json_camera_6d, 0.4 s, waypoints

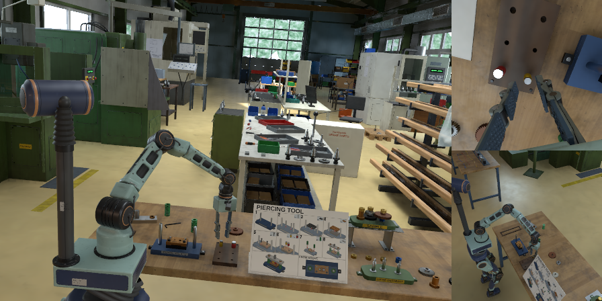R -16 391 1901, -8 97 23, -90 3 -44, 36. Base. Camera 906, 8 -97 -23
{"arm": {"position": [-0.016, 0.391, 1.901], "rotation": [0.430, 0.243, -0.870, -0.900, 0.032, -0.435], "gripper": 0.036}, "base": [0.000, 0.000, 0.000]}

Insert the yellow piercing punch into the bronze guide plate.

{"arm": {"position": [-0.020, 0.422, 1.908], "rotation": [0.430, 0.243, -0.870, -0.900, 0.041, -0.433], "gripper": 0.029}, "base": [0.000, 0.000, 0.000]}
